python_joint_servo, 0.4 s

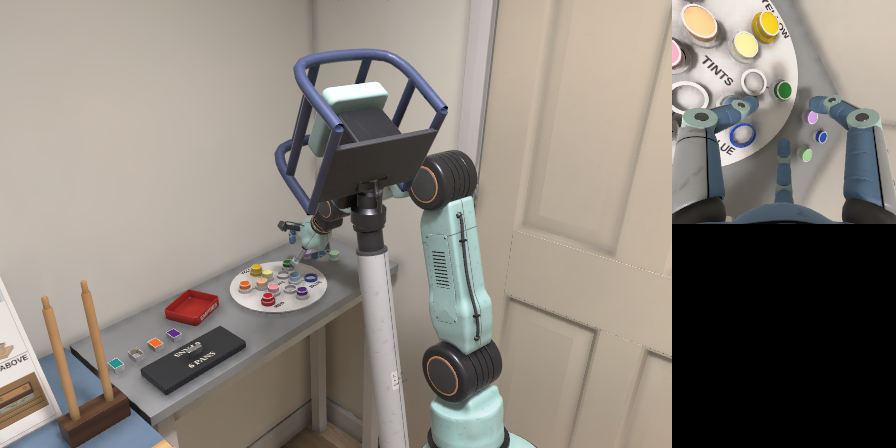R joints -8 -4 112 -2 19 59, 555 72 72, 62 10 -78, 52 -79 31, 65, tips 0 -41 146, 35 20 146, -35 20 146. Torso joints 16. Base. Camera -656 670 787, 78 -46 -42, -51 -86 0
arm.servo_j([-0.134, -0.067, 1.955, -0.030, 0.336, 1.034])
arm.gripper.move(0.065)
arm.move_thumb(0.000, -0.041, 0.146)
arm.move_index(0.035, 0.020, 0.146)
arm.move_middle(-0.035, 0.020, 0.146)
torso.move(0.016)
base.move(0.000, 0.000, 0.000)

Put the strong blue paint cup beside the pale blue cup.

arm.servo_j([0.025, 0.055, 1.786, 0.074, 0.362, 0.945])
arm.move_index(0.034, 0.020, 0.146)
arm.move_middle(-0.036, 0.020, 0.146)
